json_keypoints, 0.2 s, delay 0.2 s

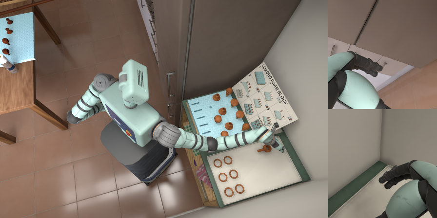R 491 -678 1024, 62 -3 -78, -22 -97 -14, 67, tips 13 -1 104, 20 79 106, 5 79 105. L 83 384 692, 17 29 -94, -98 8 -16, 81, tips 13 10 103, 18 -89 104, 3 -90 105. Base. Camera -176 -468 2216, 28 31 -91, 70 -71 -3
{"right": {"points": [416.6, -674.0, 1117.8, 500.8, -635.5, 1029.7, 481.4, -719.8, 1017.7], "thumb": [13.0, -0.8, 104.2], "index": [19.9, 79.0, 105.5], "middle": [5.3, 79.2, 105.4]}, "left": {"points": [61.9, 349.6, 805.2, 33.0, 387.8, 684.2, 132.1, 380.3, 700.1], "thumb": [12.8, 10.3, 103.3], "index": [17.8, -89.0, 104.3], "middle": [3.4, -89.5, 105.2]}, "base": [0.0, 0.0, 0.000]}

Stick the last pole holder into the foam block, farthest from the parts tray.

{"right": {"points": [429.0, -685.6, 1027.0, 508.4, -643.1, 936.4, 489.8, -727.7, 922.8], "thumb": [13.1, -1.1, 104.3], "middle": [5.1, 79.8, 105.2]}, "left": {"points": [62.2, 348.8, 805.6, 33.3, 387.2, 684.6, 132.4, 379.6, 700.4]}, "base": [0.0, -0.1, 0.000]}
